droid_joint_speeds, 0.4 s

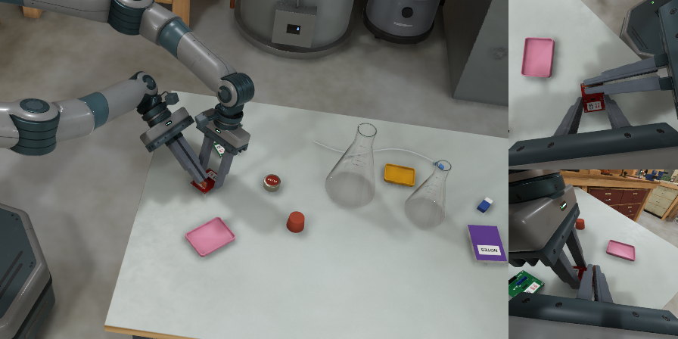R joints 78 -23 -112 53 -143 87 113, 736 177 41, 75 -32 -58, -40 -92 0, 6. L joints 78 25 -86 51 97 -82 -89, 753 207 17, -10 -25 -96, -92 40 0, 49. Torso joints 647. Camera 1098 -901 1369, -14 65 -75, 95 30 9

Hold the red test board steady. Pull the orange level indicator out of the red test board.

[0.03, 0.00, 0.02, 0.03, 0.01, 0.02, -0.01, 1.00, 0.00, 0.00, 0.00, 0.00, 0.00, 0.00, 0.00, 0.70, 0.000]
